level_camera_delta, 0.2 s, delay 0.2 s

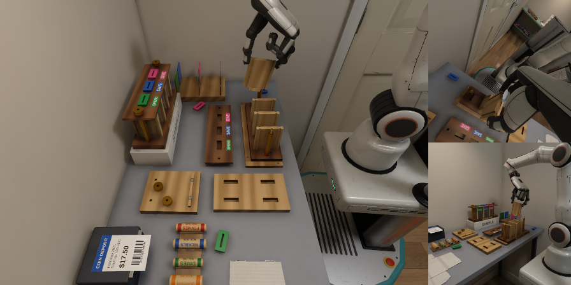R 141 364 668, -21 98 -2, 98 21 -2, 49, tips 22 16 177, 21 110 173, 9 63 90, -14 60 80, -29 54 76. Base. Camera 620, -2 73 68, 100 3 0

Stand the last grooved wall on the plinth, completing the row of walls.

R519576550501501486485t502537494i504468491m500500500r500501499l501500501 B500500500
